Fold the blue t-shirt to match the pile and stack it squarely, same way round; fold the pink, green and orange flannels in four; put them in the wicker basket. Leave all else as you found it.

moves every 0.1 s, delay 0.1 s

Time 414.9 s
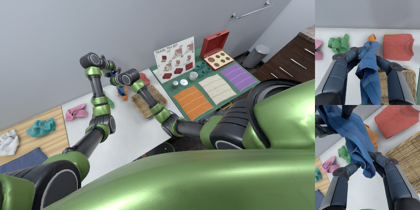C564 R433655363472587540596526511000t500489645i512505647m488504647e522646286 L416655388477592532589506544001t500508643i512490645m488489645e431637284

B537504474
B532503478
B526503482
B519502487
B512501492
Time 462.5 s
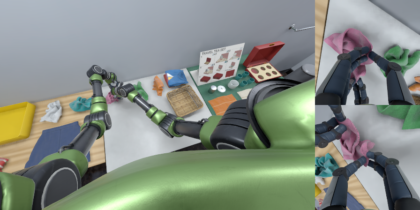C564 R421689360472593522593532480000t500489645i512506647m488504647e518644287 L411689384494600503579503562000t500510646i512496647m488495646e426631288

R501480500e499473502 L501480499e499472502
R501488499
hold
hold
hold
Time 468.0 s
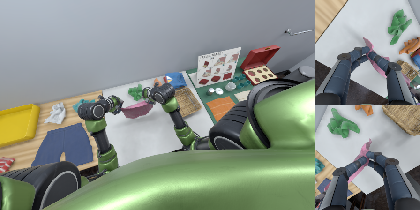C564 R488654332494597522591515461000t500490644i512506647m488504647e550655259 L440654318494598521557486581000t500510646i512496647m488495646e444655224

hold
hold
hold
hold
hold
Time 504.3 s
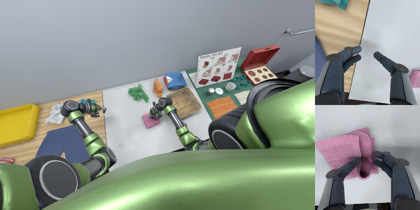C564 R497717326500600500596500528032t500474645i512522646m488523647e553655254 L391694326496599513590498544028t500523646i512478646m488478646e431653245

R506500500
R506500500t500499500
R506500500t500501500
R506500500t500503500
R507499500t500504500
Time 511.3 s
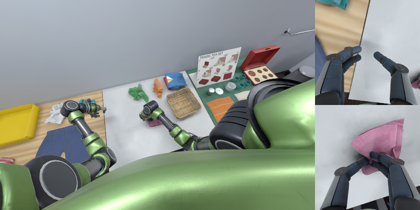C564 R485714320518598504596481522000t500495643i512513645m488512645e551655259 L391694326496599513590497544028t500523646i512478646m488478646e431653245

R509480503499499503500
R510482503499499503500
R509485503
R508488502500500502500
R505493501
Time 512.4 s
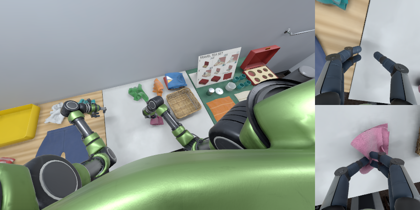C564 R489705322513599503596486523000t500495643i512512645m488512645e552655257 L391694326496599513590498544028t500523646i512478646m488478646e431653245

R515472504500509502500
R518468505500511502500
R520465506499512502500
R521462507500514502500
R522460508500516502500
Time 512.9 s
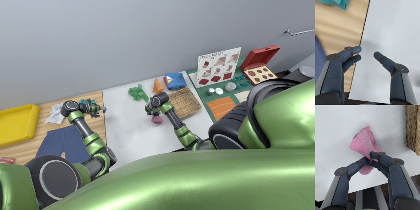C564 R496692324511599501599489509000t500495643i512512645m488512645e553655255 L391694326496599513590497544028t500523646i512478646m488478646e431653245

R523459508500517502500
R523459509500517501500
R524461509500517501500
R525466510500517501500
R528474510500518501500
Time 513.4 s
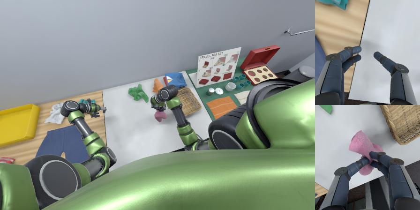C564 R505676328508600499599492485000t500495643i512512645m488512645e552655256 L391694326496599513590497544028t500523646i512478646m488478646e431653245

R530482511501518501500
R533488512501519501500
R537492512501519501500
R540493513501520501500
R542495514501520501500
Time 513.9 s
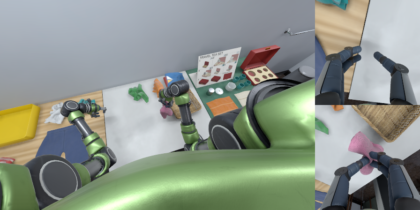C564 R518669333505600498591494459000t500496643i512511645m488512645e551655255 L391694326496599513590497544028t500523646i512478646m488478646e431653245

R543495514501520501500
R544496514501520500500
R544497513501520500500
R544499512501520500500
R542501511501519501500
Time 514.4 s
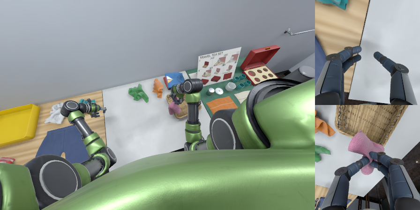C564 R536668339503600497575496434000t500496643i512511645m488511645e550655255 L391694326496599513590498544028t500523646i512478646m488478646e431653245

R541504510501519501500
R540508509502518500500
R539513508502518500500
R538517507502517500500
R535518506502516500500
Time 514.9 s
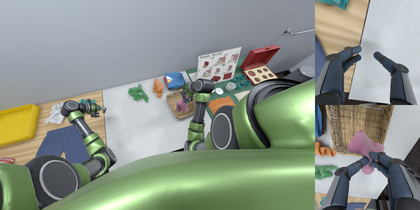C564 R553671344501600499555498417000t500496643i512511645m488511645e549655254 L391694326496599513590498544028t500523646i512478646m488478646e431653245

R529516504501513500500
R522513502501510500500
R514508501501506500500
hold
hold
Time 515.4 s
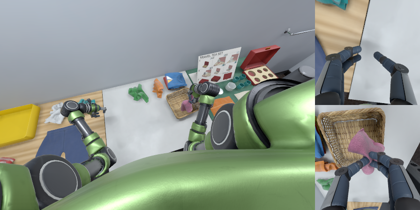C564 R563677345500600500541500409000t500496643i512511645m488511645e548655253 L391694326496599513590498544028t500523646i512478646m488478646e431653245

hold
hold
hold
hold
R500499499
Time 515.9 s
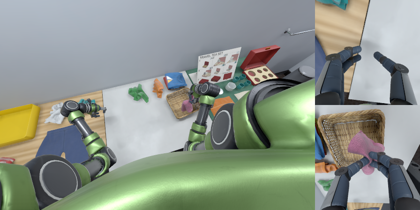C564 R563677346500600500541500409000t500496643i512511645m488511645e548655253 L391694326496599513590498544028t500523646i512478646m488478646e431653245

R499499499500501500500
hold
R500499499
hold
hold
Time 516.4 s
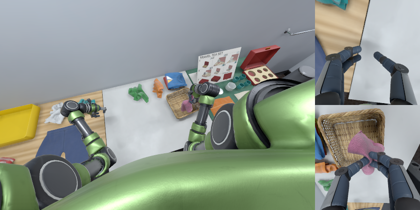C564 R563677346500600500540500408000t500496643i512511645m488511645e548655253 L391694326496599513590498544028t500523646i512478646m488478646e431653245

hold
hold
hold
hold
hold
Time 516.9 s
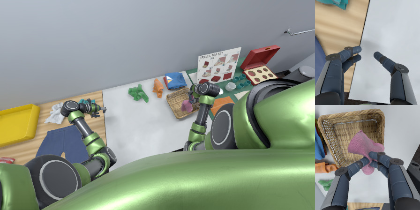C564 R563677346500600500540500408000t500496643i512511645m488511645e548655253 L391694326496599513590498544028t500523646i512478646m488478646e431653245

hold
hold
hold
hold
hold
hold
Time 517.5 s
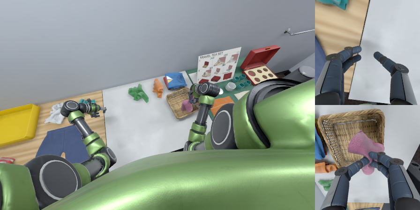C564 R563677346500600500540500408000t500496643i512511645m488511645e548655253 L391694326496599513590498544028t500523646i512478646m488478646e431653245

hold
R500503499
R500508500499500500500
R500514500498500499500
R500518502497500499500
R499521504
R498521506498500499500
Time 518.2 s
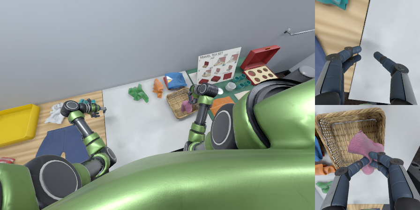C564 R563681346501600498540497408000t500496643i512511645m488511645e548655253 L391694326496599513590498544028t500523646i512478646m488478646e431653245

R496521509
R495520513499500499500
R494520515
R494519516
R494519516501500501500
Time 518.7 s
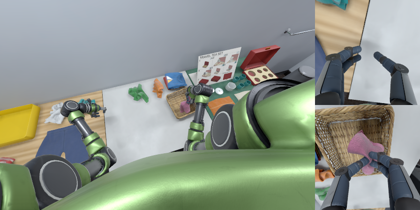C564 R561690351502600496540495409000t500496643i512511645m488511645e549655256 L391694326496599513590498544028t500523646i512478646m488478646e431653245

R494519515503500501500
R494519514504500502500
R494519514504500502500
R494519514504500502500 L500499499
R494520514504500502500
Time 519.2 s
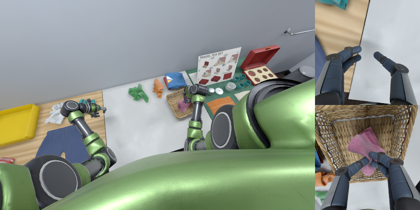C564 R559699358500600499541499409000t500496643i512511645m488511645e550655258 L391694326496599513590498544028t500523646i512478646m488478646e431653245

R495520514505500502500
R494519514506500502500
R494519514507500503500
R494518514508500503500
R494518514508500503500
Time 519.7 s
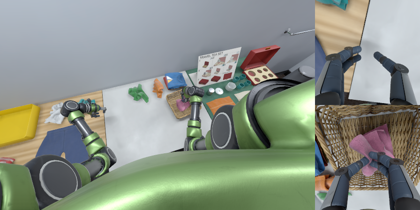C564 R556707364497600507541507409000t500496643i512511645m488511645e550655259 L391694326496599513590498544028t500523646i512478646m488478646e431653245

R495516513507500503500
R496514510506500503500
R497510508
R498506504503500501500
hold
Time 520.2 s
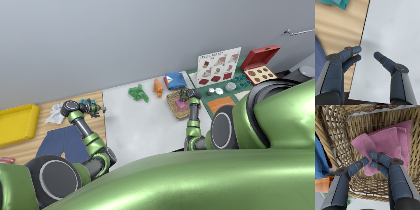C564 R554713370493599515540516410000t500496643i512511645m488511645e550655260 L391694326496599513590498544028t500523646i512478646m488478646e431653245

hold
hold
R500501500501500501500
R500502501502500501500t500512492i500490495m500489495
R500503502t500495500i500502500m500501500
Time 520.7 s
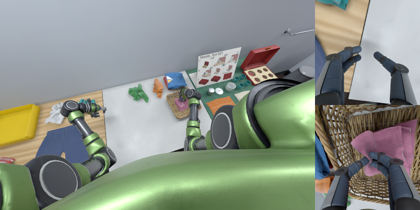C564 R554714370493598517540518410000t500496643i512511645m488511645e550655260 L391694326496599513590498544028t500523646i512478646m488478646e431653245

R499502502t500483503i500510502m500510502
R499501502t500481503i500511502m500512502
Rt500485502i500510501m500512502
R499500501t500494501i500508501m500508501
R499499500t500499500m500506501
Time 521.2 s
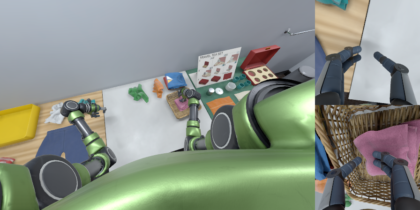C564 R553715371493598517540519410029t500476646i512522646m488522646e550655261 L391694326496599513590498544028t500523646i512478646m488478646e431653245

R500498500i500504501
R500495500
R500491501m500501500
R500486501
R500480501499500500500i500499500m500498500
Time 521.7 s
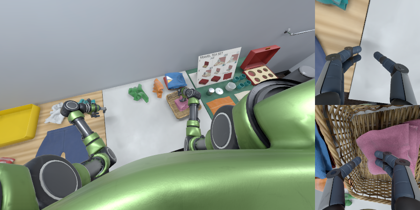C564 R553712372493598517540519410032t500476645i512525647m488525647e550655261 L391694326496599513590498544028t500523646i512478646m488478646e431653245

R499474500i500498500m500497500
R498469500498499499500i500497500
R496466498497498498500m500498500
R493464496496497498500
R490464493495497498500
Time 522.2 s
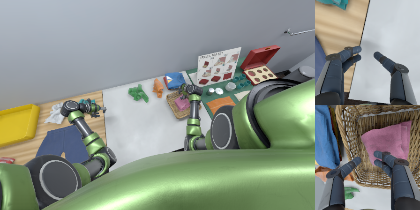C564 R552700372494599514542515411029t500476645i512522647m488522647e550655263 L391694326496599513590498544028t500523646i512478646m488478646e431653245

R486466491495496498500
R484469489495496498500
R482472488496495496500
R481475486497494495500
R479477485498493494500
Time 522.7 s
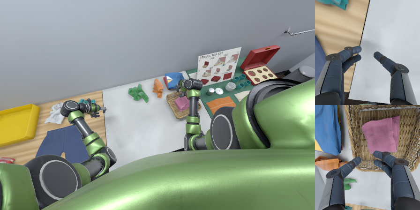C564 R545687367498600508548508413028t500476645i512522647m488522647e550655264 L391694326496599513590498544028t500523646i512478646m488478646e431653245

R477479483498493494500
R476482482498493495500
R476485481498494495500
R479489483499495496500
R483492486499496497500
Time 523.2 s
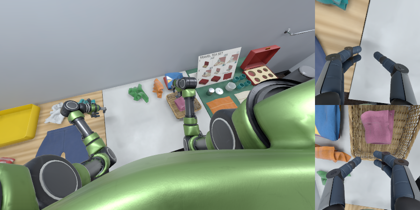C564 R535680360506600505557501418028t500476645i512522647m488522647e550655262 L391694326496599513590498544028t500523646i512478646m488478646e431653245

R489495491500497498500
hold
hold
hold
hold
R495501500t500501500i500499500m500499500 L506499504500499500500t500498499m500501500
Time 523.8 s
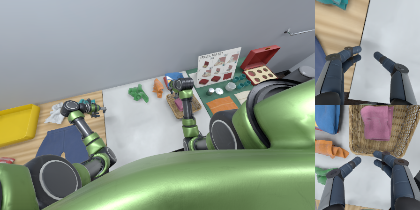C564 R532679358507600505559500419028t500476645i512522647m488522647e550655261 L391694326496599513590498544028t500523646i512478646m488478646e431653245

R488502500499499500500 L512499509t500494498i500504499m500504499
R479504501499497501500t500501500 L520500517499498500500t500498500i500501500m500501500
R472506502499496501500 L526501522498497500500t500494499i500504499m500504499
R467509502500495501500 L531501526497496500500t500502501i500499501m500499501
R464511502500495501500 L534502529497495500500t500503501
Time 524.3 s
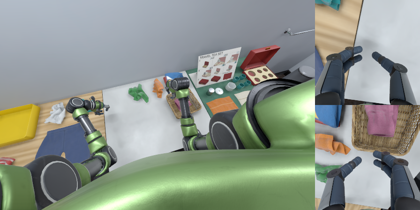C564 R524681359506600505562500421027t500478645i512521647m488521647e549655263 L399694333496599511589499547020t500518644i512481646m488481646e432653247

R463512502500495501500 L536502530497495500500
R463513503499495501500 L536503530498496500500m500499500
R464514503499495501500 L536504529498496500500
R465515503499495501500 L535505529498496499500
R465516503500495502500 L535505529498495499500
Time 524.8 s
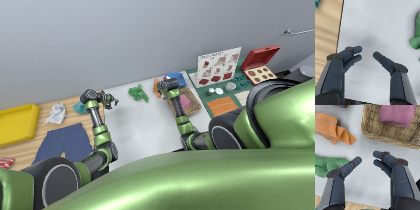C564 R508687361506600504567499426026t500478645i512521647m488521647e547655268 L413696345495600506585501552025t500522646i512479647m488479647e434652253

R465517503500495502500 L535505529498495499500
R466518503500497502500 L535506529498496499500
R467519504499499502500 L534508528498496499500
R468521505499501503500 L534511528498496499500
R469523505 L533514528499496499500
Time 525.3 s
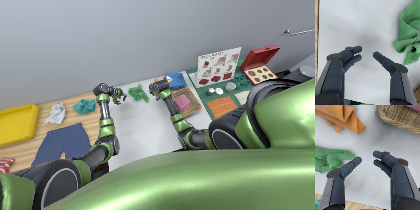C564 R494695363503600503570500429026t500478645i512521647m488521647e543654272 L428699358496600502582502558026t500522646i512479647m488479647e436649262

R469525505500501503500 L533517527499496499500
R470527505500501502500 L532518527499496499500
R471527505500501503500 L531519525499496499500
R474526505500501502500 L529519523499496499500
R479521504500501502500 L524516519499497499500
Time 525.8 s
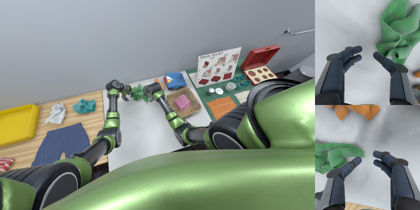C564 R481706365500600502569502427026t500478645i512521647m488521647e539653277 L441708369497600499578503562026t500522646i512479647m488479647e439645272

R484517503500501502500 L519512515
R491510502 L511507508500498500500
hold
R499501499
L500499499
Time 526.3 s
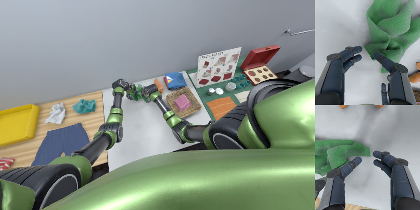C564 R477711366498600502568503427026t500478645i512521647m488521647e537652279 L446711373498600498576503564026t500522646i512479647m488479647e440643276

hold
hold
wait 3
L499499499
hold
hold
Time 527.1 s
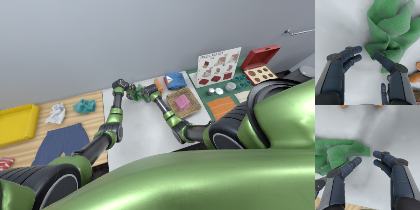C564 R477711366498600502568503427026t500478645i512521647m488521647e537652279 L446711373498600498576503564026t500522646i512479647m488479647e440643277

hold
R500500499 L500500498500502499500
R501501500 L500502498501504499500
R501503500 L500503497501507499500
R501505500500500499500 L500505497501509499500
R501507500499500499500 L500506497501510498500
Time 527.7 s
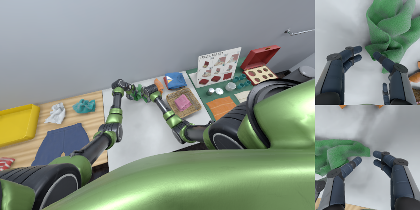C564 R477712366498600502568503427026t500478645i512521647m488521647e537652280 L446712372499600499580502560026t500522646i512479647m488479647e439642277

R501508500 L499507497501511498500
R501509501 L499509497501512498500
R500509501 L499509497502511498500
R500510500 L500511497501510498500
R500510499 L500511498501507498500
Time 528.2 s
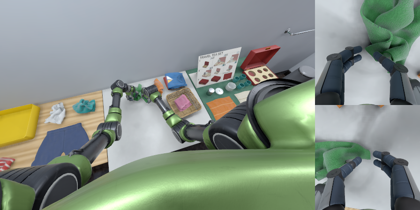C564 R477716367499600501568501427026t500478645i512521647m488521647e536652281 L445716372501600501588498547026t500522646i512479647m488479647e438641279

R501511499 L500511499
R501512499 L500511499501502500500
R500510499 L501510499
R500508499 L501508499
R500504499 L501504499500500500500
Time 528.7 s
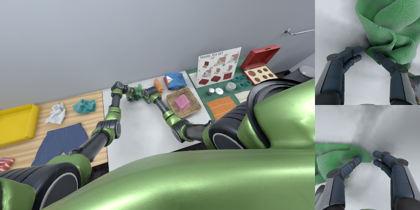C564 R477721367499600501568501427026t500478645i512521647m488521647e536651281 L445721371503600501591497542026t500522646i512479647m488479647e438640281

hold
hold
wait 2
Rt500504500i500495500m500495500 Lt500496500i500504500m500504500
R500500500i500494500 L501500499t500495500i500505500m500505500
R499500500t500505500i500494500m500494500 L502500500t500495500i500505500m500505500
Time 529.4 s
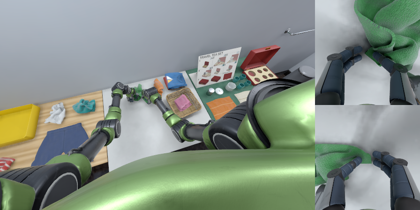C564 R477721367499600501568502427020t500480645i512518647m488518647e536651281 L445721372503600501591497542020t500519645i512482647m488482647e438640281

R499500501t500504501i500494500m500494500 Lt500495500i500505500m500505500
R498500501t500504501i500494500m500494500 L502500500t500495500i500505500m500505500
Rt500505500i500494500m500494500 L502500500t500495500i500505500m500505500
R499501501t500506500i500494500m500494500 Lt500495500i500505500m500505500
R499501501t500506500i500494500m500494500 L502500500t500495500i500506500m500505500
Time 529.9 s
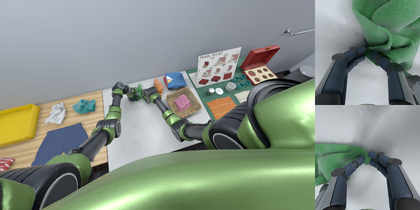C564 R476721368499600501568502427005t500487646i512509647m488510647e535651282 L446721372503600501591497542006t500512645i512489647m488489647e438639282

Rt500505500i500493500m500494500 Lt500496500i500506500m500505500
R499501500t500506499i500493499m500494499 L502500500t500496500i500506500m500505500
R499501500t500501500i500493499m500493499 Lt500496500i500506499m500506499
R499501501t500508497i500492497m500493497 L502500500t500496500i500506499m500506499
Rt500519491i500484492m500485493 L501500500t500495500m500506500
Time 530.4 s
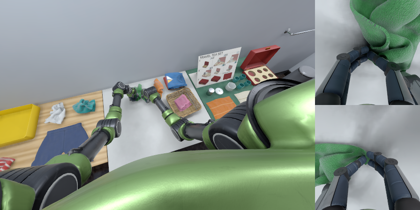C564 R476721369499600501568502427000t500489646i512506648m488506648e534651283 L447721372503600501591497542000t500507646i512495647m488495647e438639282

Rt500528484i500477487m500477488 Lt500495500i500505499
Rt500530482i500475485m500476486 Lt500494497i500507497m500505497
Lt500483490i500516492m500514492
Ri500476486 Lt500474483i500524487m500522487
Rt500528483 Lt500473482i500525486m500523487
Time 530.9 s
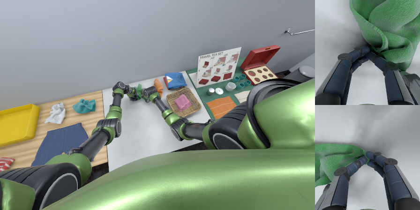C564 R476721369499600501568502427000t500491645i512505648m488505647e534651283 L447721372503600501591497542000t500502644i512498647m488498646e438639282

Lt500475484
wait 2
L499498499t500480487i500518489m500517490
L498496498t500496496i500502496m500502497
L497493498t500515501i500486499m500486500
L496491497t500520502i500481501m500479501
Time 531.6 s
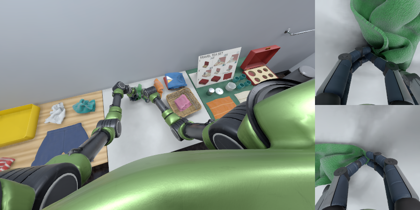C564 R476721369499600501568502427000t500491645i512505648m488505647e534651283 L447720372503600501591497542000t500504643i512496645m488496645e438640281

L496488497t500520503i500482502m500483502
L496487498i500488501m500488501
L497487499
L498487499i500497500
L499489499
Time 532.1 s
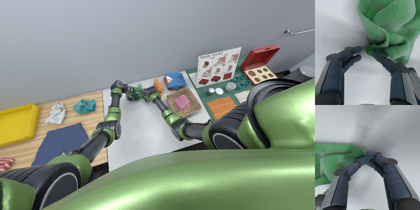C564 R476721369499600501568502427000t500491645i512505648m488505647e535651283 L445716372503600501591497542029t500524645i512478646m488477647e438641279

L499491499
hold
L500497499
hold
hold
hold
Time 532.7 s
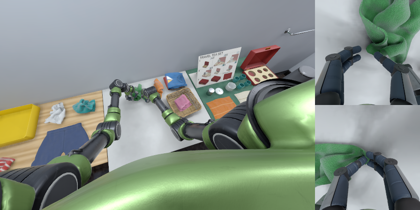C564 R476721369499600501568502427000t500491645i512505648m488505647e535651283 L445713371503600501591497542029t500524645i512477647m488477647e438641279

L501501499
L502504499499499501500
L503507498499498502500
L503509498499498503500
L503511498499498503500
L503511499499498502500
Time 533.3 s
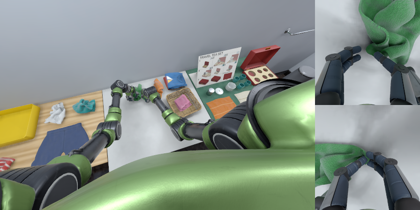C564 R476721369499600501568502427000t500491645i512505648m488505647e534651283 L446717371500600500590500544029t500524645i512477647m488477647e438641279

L503511500
L502511499
L502509500
L501507499
L501504499
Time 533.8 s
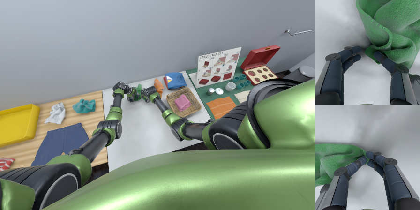C564 R476721369499600501568502427000t500491645i512505648m488505647e534651283 L446721371499600499589501545029t500524645i512477647m488477647e439640281

L501502499
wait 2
L501501499t500497500i500504500m500505500
L502501499t500496500i500505500
L502501500t500496500i500505500m500505500
L503501500t500496500i500505500m500505500
